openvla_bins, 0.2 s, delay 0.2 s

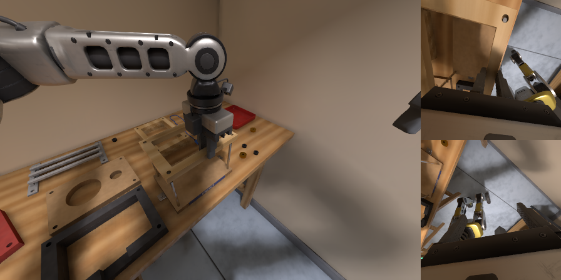R 301 -22 168, 0 77 64, 100 0 0, 110. L -9 26 359, 0 76 64, 66 48 -57, 22. Base. Head 0 40. Camera 1305, 0 -77 -64

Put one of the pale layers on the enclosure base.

128 128 128 128 128 128 255 128 134 132 128 128 128 1 128 128 128 128 128
